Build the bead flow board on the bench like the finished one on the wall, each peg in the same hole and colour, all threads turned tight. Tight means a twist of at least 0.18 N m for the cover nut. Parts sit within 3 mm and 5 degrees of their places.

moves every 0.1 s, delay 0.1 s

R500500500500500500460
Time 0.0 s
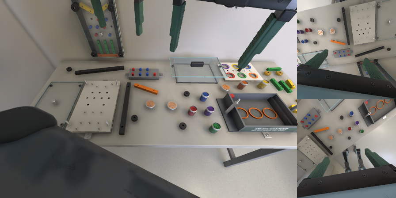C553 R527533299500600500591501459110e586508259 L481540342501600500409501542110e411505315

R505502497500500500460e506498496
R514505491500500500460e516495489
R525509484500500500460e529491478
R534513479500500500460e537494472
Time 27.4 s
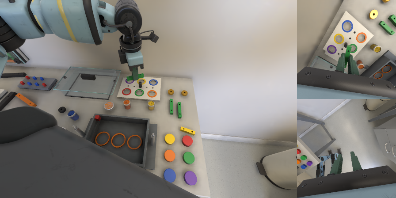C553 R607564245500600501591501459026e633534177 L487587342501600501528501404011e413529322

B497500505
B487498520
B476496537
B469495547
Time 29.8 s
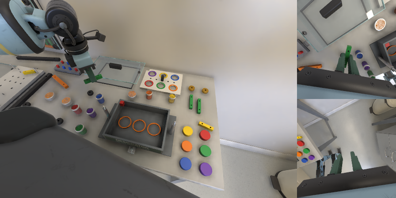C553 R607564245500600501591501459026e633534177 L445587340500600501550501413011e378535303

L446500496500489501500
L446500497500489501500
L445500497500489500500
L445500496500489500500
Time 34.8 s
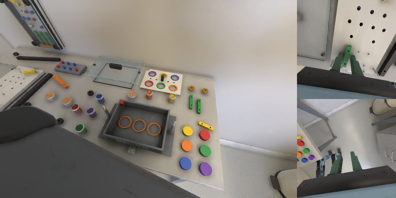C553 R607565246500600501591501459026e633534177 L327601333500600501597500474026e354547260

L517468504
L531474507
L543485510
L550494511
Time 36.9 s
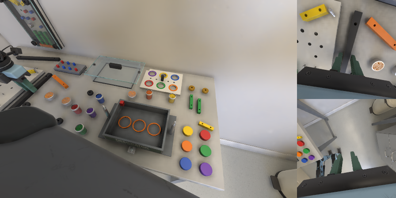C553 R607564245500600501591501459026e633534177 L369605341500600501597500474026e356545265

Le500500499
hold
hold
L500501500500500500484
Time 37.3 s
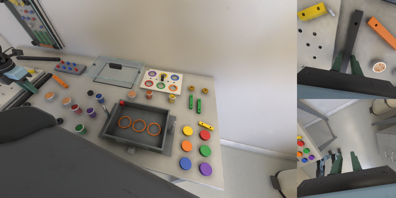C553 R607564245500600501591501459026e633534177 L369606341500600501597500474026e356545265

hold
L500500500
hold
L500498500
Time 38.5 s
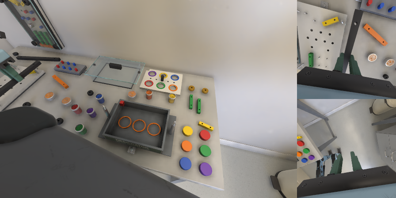C553 R607564245500600501591501459026e632534177 L364588343500600501597500474017e356544267

L485513505
L495514502
L500509500
hold
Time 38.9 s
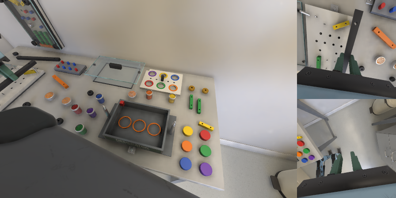C553 R607564245500600501591501459026e633534177 L357592346500600501597500474017e357544269

hold
hold
L499500500
L499502499
L500504499
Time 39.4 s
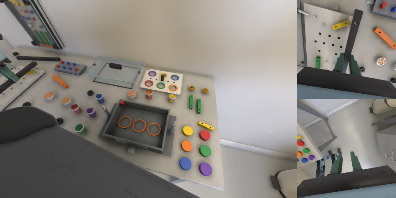C553 R607564245500600501591501459026e633534177 L357592346500600501597500474017e357544269

L500505500
L500505500
L500506500
L500506500
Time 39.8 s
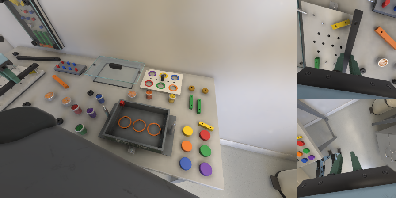C553 R607564245500600501591501459026e633534177 L357595346500600501597500474017e356544269

L500505500
L500505500
L500506500
L500506500
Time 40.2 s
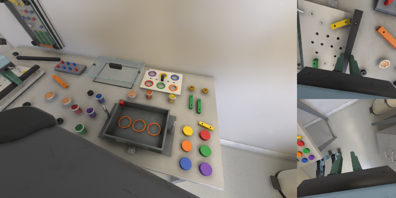C553 R607564245500600501591501459026e633534177 L357597346500600501597500474017e356544268

L500505500
L500505500
L500506500
L500506500
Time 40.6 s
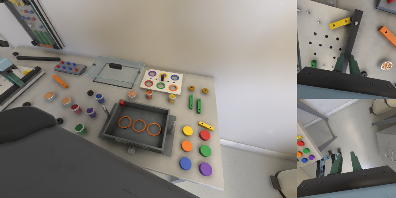C553 R607564245500600501591501459026e633534177 L357599346500600501597500474017e356544268

L500505500
L500504500
hold
hold
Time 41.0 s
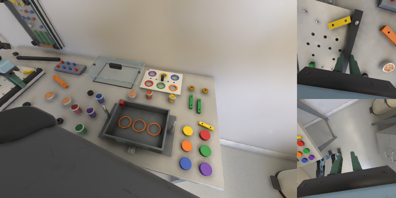C553 R607564245500600501591501459026e633534177 L357602346500600501597500474017e356544268

hold
L500500500500500500510
L500500500500500500509
hold
hold
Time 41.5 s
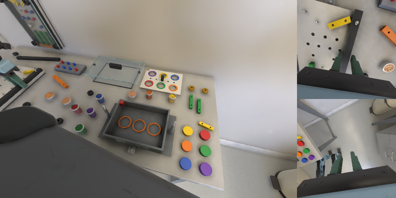C553 R607564245500600501591501459026e633534177 L357602346500600501597500474026e356544268

L500495500500499500500
L500486500
L504476501500493500500
L512469503500482500500
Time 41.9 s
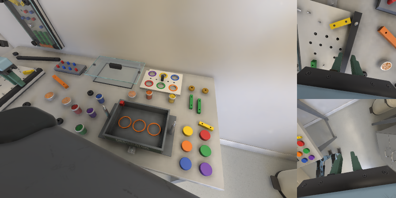C553 R607564245500600501591501459026e633534177 L357599346500600501597500475026e356544268

L523471507500473500500
L534481510499468500500
L541491512499466500500
L542497512500466500500
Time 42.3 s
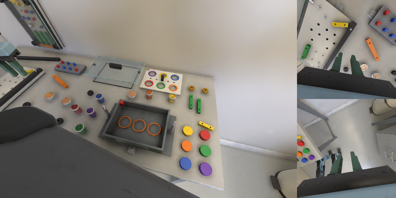C553 R607564245500600501591501459026e633534177 L366588348500600501600500510026e358542272

L542500512500465499500
L543501512500465499500
L540507511500468500500
L532515509500474500500
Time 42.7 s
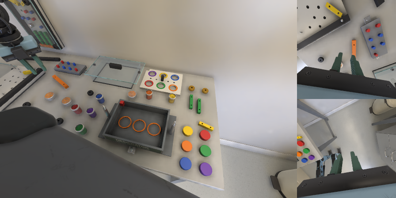C553 R607564245500600501591501459026e633534177 L384587353500600501582500557026e361540280

L520519506500482499500
L509518503500490499500
L502513500
hold
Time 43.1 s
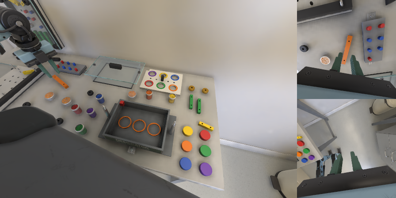C553 R607564245500600501591501459026e633534177 L394595356500600500562499578026e364540285

hold
hold
L500513500
L500525500
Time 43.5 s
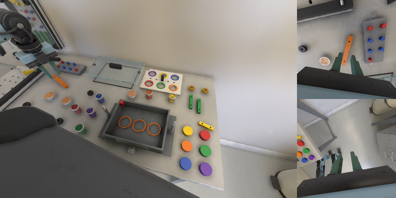C553 R607564245500600501591501459026e633534177 L394596356501600501563499578026e364540285

L499526500500500501500
L499519500
L500511500
hold
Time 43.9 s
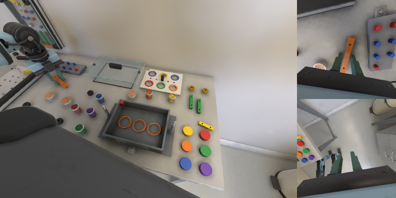C553 R607564245500600501591501459026e633534177 L394606356500600501563500578026e364541286

hold
hold
L500499500500500500483
hold
L500500500
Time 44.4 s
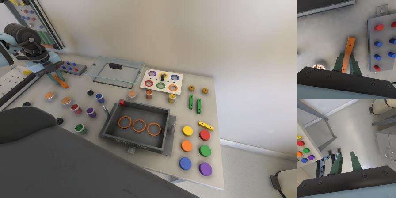C553 R607564245500600501591501459026e633534177 L394606356500600501563500578020e364541286

hold
L500495500
L500486501
L499474500
L498463499
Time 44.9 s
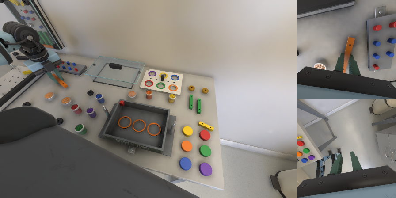C553 R607564245500600501591501459026e633534177 L394603356500600501563500578015e364541286

L489462493500498500500
L475469485500496500500
L462481478500493500500
L456491474500492500500
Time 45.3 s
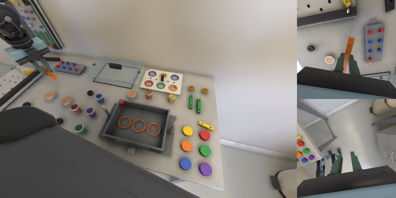C553 R607564245500600501591501459026e632534177 L388589353500600501560499580015e361540281

Re501500500 L455498473500491500500e487507465
L455500473500491500500e489508466
L454501473500490500500e491507468
L454500472499490500500e493505470
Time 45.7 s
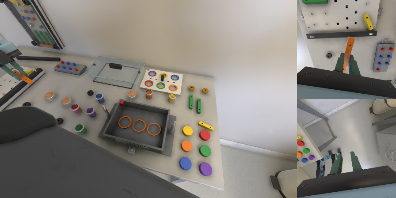C553 R607564245500600501591501459026e633534177 L369587342500600502549499587015e356542266

L454500472499490500500e495504472
L454500473500490500500e496503474
L455502473500491500500e497503476
L456504474500492500500e498502479
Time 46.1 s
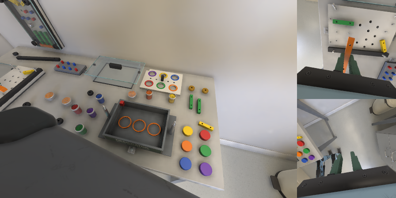C553 R607564245500600501591501459026e633534177 L349587330500600501536499593015e353544254

L462510478500493501500e499502483
L472518484500495501500e499502488
L484523491e499503493
L494520496e499503497
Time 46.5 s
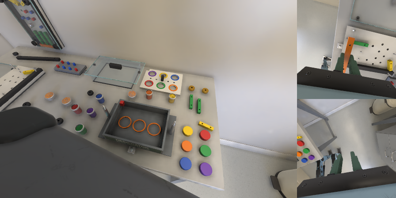C553 R607564245500600501591501459026e633534177 L333591321500600501526499597015e353545247

L499514499e500503498
hold
hold
hold
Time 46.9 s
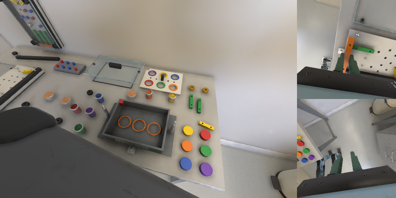C553 R607563245500600501591501459026e633534177 L332597319500600501526499597015e352545245

L500500500
L500501500
L501503500
L501504500
L500504500
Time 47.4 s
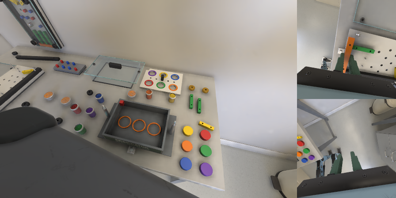C553 R607563245500600501591501459026e633534177 L332597319500600501526499597015e352545245

L500505500
L500506500
L500506500
L500505500
